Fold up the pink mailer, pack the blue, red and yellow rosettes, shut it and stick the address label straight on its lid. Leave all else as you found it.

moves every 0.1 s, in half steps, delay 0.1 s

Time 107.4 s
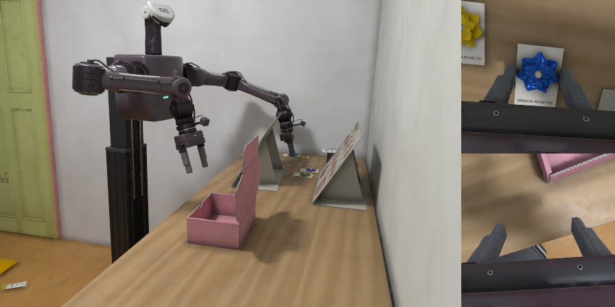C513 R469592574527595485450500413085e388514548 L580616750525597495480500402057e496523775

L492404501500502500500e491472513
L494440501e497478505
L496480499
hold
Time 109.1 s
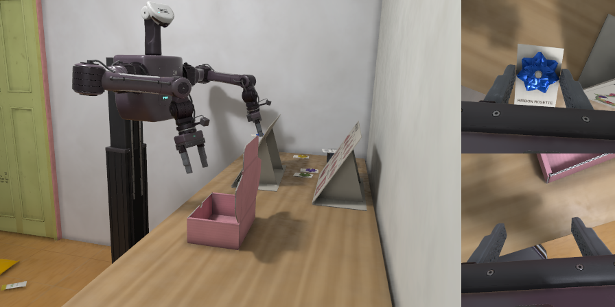C513 R469592574527595485450500413085e388514548 L535593760530595502506500400057e453516799

L438490513500490500500e441482500
L478496504
hold
L503500500500500500500
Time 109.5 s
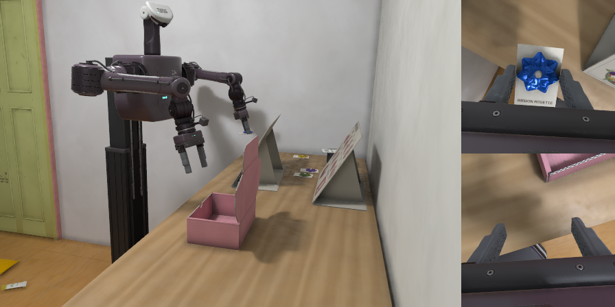C513 R468592574527595485450500413085e388515548 L521591763531595505515500401057e440514800

hold
B500499500
B500495501
B501488503
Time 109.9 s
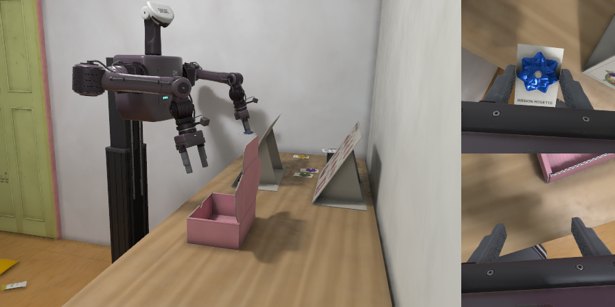C513 R469592574527595485450500413085e388514548 L521592763530595505515500401057e440514800

B502480504
B502471506
B502463508
B503456510
